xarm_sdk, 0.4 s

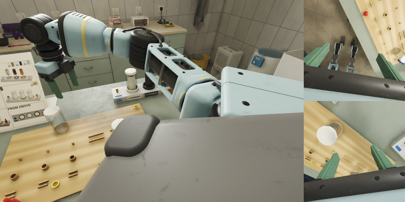R 584 -405 178, -2 0 -100, 4 -100 0, 74. L 431 -34 318, 0 0 -100, 0 -100 0, 110. Base. Head -70 40. Camera 129 -80 502, 26 -72 -64, -94 -34 0
right.set_servo_cartesian([584.5, -404.7, 177.7, -179.8, 1.2, 2.2])
right.set_gripper_position(569)
left.set_servo_cartesian([430.7, -33.9, 317.9, -179.9, 0.0, 0.0])
left.set_gripper_position(850)
base.move(0.0, 0.0, 0.0)
head.move(-70.0, 39.8)

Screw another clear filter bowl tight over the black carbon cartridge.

right.set_servo_cartesian([617.0, -341.6, 161.5, -179.7, 0.9, 15.5])
left.set_servo_cartesian([430.8, -33.9, 317.7, -180.0, 0.0, 0.0])
base.move(-0.1, 0.2, 0.0)
head.move(-69.9, 39.9)
